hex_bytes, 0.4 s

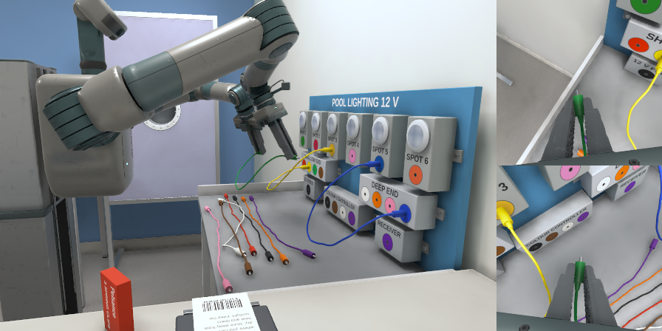R 134 157 1055, 45 88 -11, -49 14 -86, 14. L 51 190 1380, 31 87 38, 77 0 -64, 14. Base. Camera 388, 0 18 98, 100 0 0

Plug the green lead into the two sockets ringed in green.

6B043082AA2E783511FFFA1A934791644808AF4FF8800800800
